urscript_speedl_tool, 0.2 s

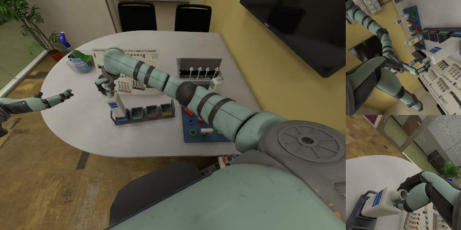R -293 420 392, -1 100 0, -98 -1 18, 17, tips 13 23 104, 20 52 105, 5 53 105. L -397 308 276, -3 34 94, -100 0 -3, 81, tips 13 10 103, 18 -89 104, 3 -90 105. Base. Head -24 53. Camera 649, 3 84 54, 100 -4 0

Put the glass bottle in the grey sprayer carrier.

speedl(in_tool([0.000, -0.003, 0.067, 0.01, 0.00, -0.02]), a=5) # right
rq_move(247) # right
set_thumb([0.000, 0.000, 0.000]) # right
set_index([0.000, 0.000, 0.000]) # right
set_middle([0.000, 0.000, 0.000]) # right
speedl(in_tool([0.000, 0.000, 0.000, 0.00, 0.00, 0.00]), a=5) # left
rq_move(0) # left
set_thumb([0.000, 0.000, 0.000]) # left
set_index([0.000, 0.000, 0.000]) # left
set_middle([0.000, 0.000, 0.000]) # left
set_base([0.000, 0.000, 0.00])
set_head([0.00, 0.00])
